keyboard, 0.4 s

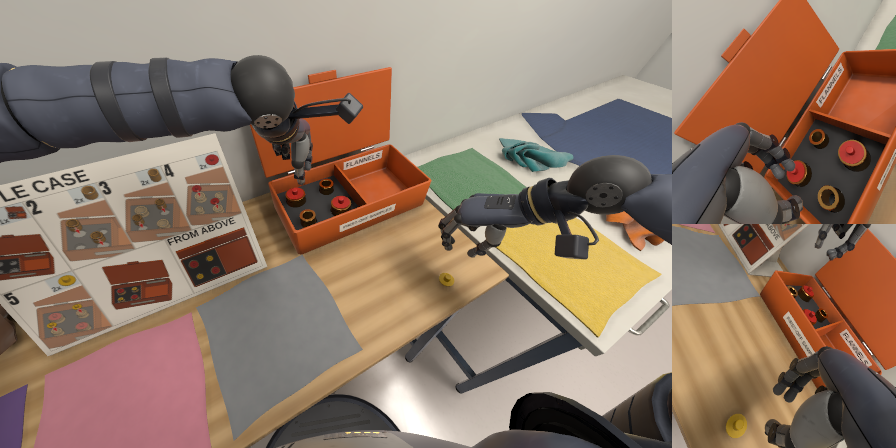R 242 416 291, 0 100 0, -85 0 52, 26, tips 16 26 124, 24 67 125, 6 67 125, -10 40 66, -21 39 60. L -67 328 410, 0 100 0, -2 0 -100, 26, tips 15 -26 124, 24 -67 126, 7 -67 126, -10 -40 66, -22 -39 59. Base. Head -8 50. Camera 1385, 0 77 64, 100 0 0

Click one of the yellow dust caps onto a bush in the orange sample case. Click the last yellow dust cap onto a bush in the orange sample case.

R> f9 s1 x1 L> a74 r24 s42 q2
